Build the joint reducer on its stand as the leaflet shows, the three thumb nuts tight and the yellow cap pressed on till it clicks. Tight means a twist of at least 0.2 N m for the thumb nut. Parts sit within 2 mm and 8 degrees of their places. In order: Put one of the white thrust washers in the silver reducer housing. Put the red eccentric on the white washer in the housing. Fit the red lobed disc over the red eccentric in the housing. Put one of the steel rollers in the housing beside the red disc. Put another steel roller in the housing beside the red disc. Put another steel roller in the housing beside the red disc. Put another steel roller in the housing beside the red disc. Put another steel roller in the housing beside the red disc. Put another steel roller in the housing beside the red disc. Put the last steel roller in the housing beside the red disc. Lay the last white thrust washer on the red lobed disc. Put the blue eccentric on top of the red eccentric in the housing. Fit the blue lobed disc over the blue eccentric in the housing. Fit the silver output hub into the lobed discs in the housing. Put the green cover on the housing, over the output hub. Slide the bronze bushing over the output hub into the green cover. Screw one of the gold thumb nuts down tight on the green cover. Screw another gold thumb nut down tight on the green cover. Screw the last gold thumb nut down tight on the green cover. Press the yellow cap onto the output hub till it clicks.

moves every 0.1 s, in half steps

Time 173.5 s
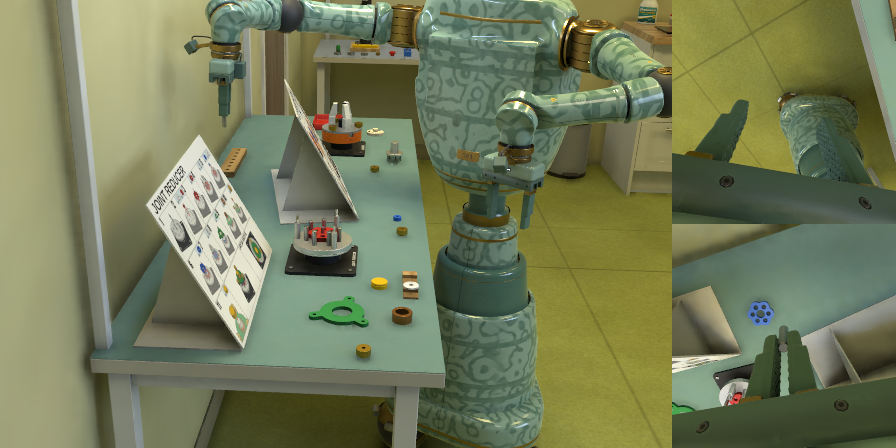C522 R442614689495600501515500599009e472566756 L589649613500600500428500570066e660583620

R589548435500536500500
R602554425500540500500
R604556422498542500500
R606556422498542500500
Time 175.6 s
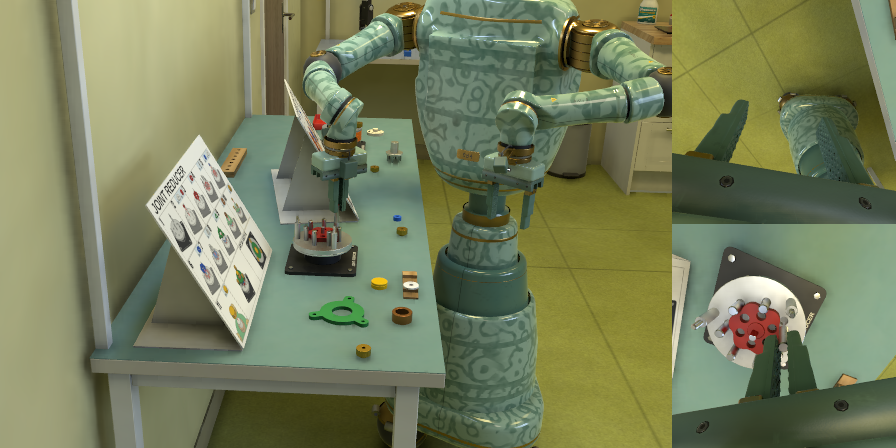C522 R504653643498600503585500552009e496593713 L589649613500600500428500570066e660583620

R500510498
R500510500
R500510502
R500510502
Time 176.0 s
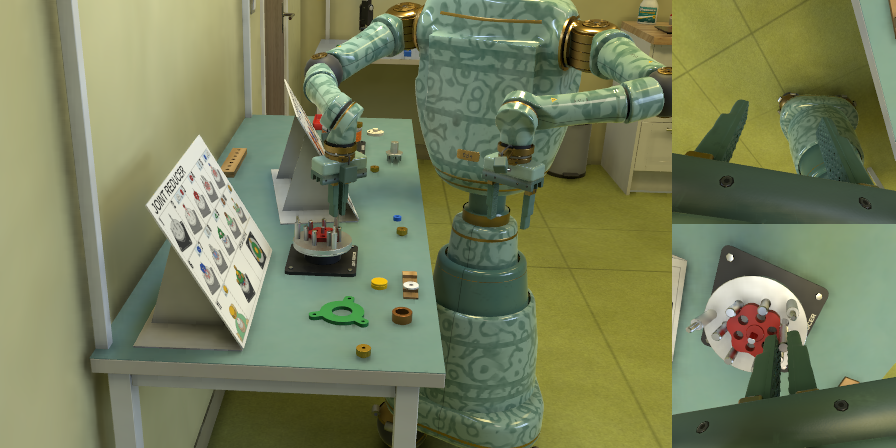C522 R504656642498600503585500552009e496594712 L589649613500600500428500570066e660583620

R502510500
R502508500
R500506500
R500504500
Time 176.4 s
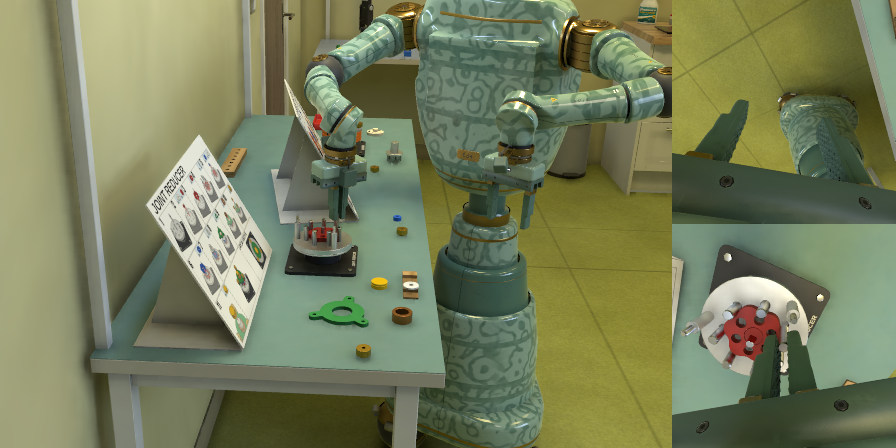C522 R504658642498600503585500552009e497595712 L589649613500600500428500570066e660583620

R502504500
R502506502
R500508502
R500510502
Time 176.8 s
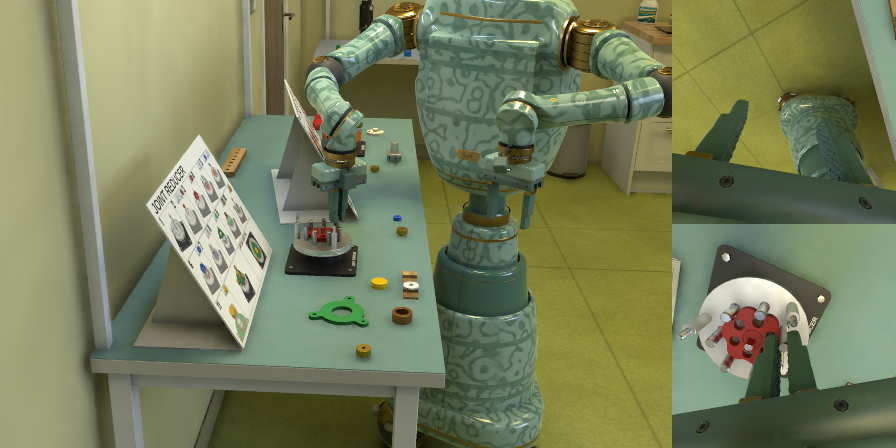C522 R504659642498600503585500552009e497596712 L589649613500600500428500570066e660583620

R502510500
R502510500
R500510500
R500512500
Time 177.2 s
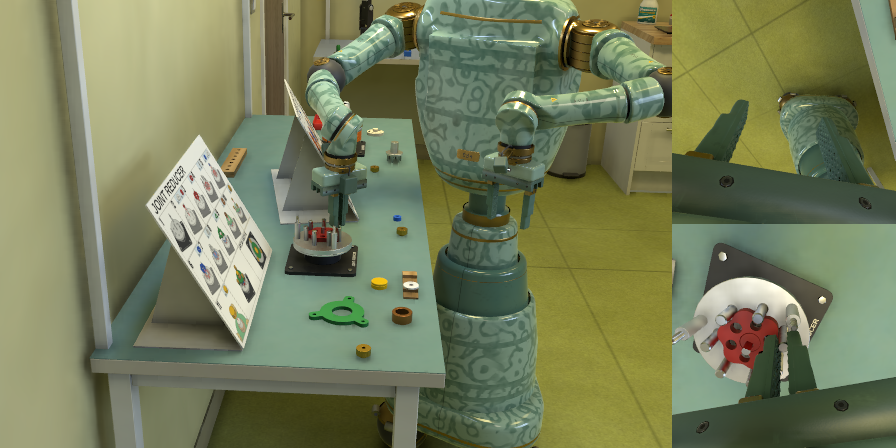C522 R504662642498600503585500552009e498597712 L589649613500600500428500570066e660583620

R500512502
R500508502
hold
hold
R500502500500500500510
